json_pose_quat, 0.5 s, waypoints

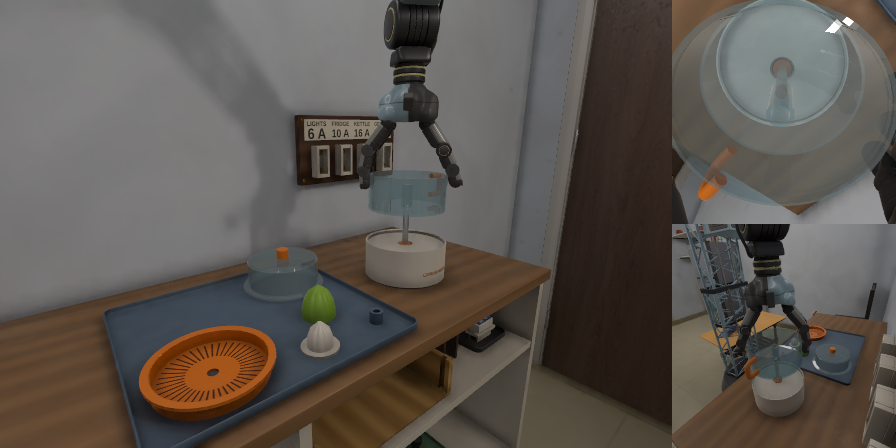R 634 -488 1009, -2 1 -100, 82 58 -1, 152, tips 0 -96 174, 30 79 178, 0 83 177, -30 78 179. Camera 192 85 1100, 73 -63 -25, -66 -75 -1
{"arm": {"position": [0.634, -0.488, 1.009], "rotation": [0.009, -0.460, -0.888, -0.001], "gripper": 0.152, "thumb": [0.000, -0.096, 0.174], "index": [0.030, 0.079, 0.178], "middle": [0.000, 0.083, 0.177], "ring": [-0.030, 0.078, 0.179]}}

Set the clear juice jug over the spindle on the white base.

{"arm": {"position": [0.634, -0.488, 0.960], "rotation": [0.001, -0.460, -0.888, -0.002], "gripper": 0.140, "thumb": [0.000, -0.084, 0.180], "index": [0.030, 0.071, 0.180], "middle": [0.000, 0.070, 0.180], "ring": [-0.030, 0.073, 0.180]}}
